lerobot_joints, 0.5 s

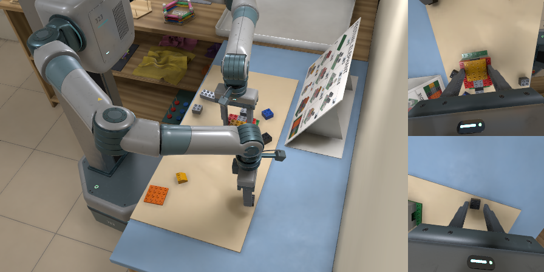R joints 92 33 -106 66 -83 77 18, 749 -295 50, 0 0 -100, 25 -97 0, 46. L joints 90 4 -95 79 91 -85 -8, 622 -81 86, 0 0 -100, -99 -11 0, 70. Torso joints 645. Camera 1011 -941 1142, -34 56 -76, 90 43 -8
{"right_j1.pos": 91.8, "right_j2.pos": 32.6, "right_j3.pos": -105.8, "right_j4.pos": 66.1, "right_j5.pos": -82.7, "right_j6.pos": 76.7, "right_j7.pos": 18.2, "right_grip.pos": 36, "left_j1.pos": 90.0, "left_j2.pos": 3.8, "left_j3.pos": -95.2, "left_j4.pos": 79.3, "left_j5.pos": 90.5, "left_j6.pos": -85.0, "left_j7.pos": -8.1, "left_grip.pos": 54, "t1.pos": 645.5}

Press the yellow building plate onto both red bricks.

{"right_j1.pos": 91.7, "right_j2.pos": 32.6, "right_j3.pos": -105.8, "right_j4.pos": 66.1, "right_j5.pos": -82.7, "right_j6.pos": 76.6, "right_j7.pos": 18.2, "right_grip.pos": 36, "left_j1.pos": 91.0, "left_j2.pos": 4.1, "left_j3.pos": -94.3, "left_j4.pos": 79.8, "left_j5.pos": 91.3, "left_j6.pos": -86.1, "left_j7.pos": -7.9, "left_grip.pos": 29, "t1.pos": 645.5}
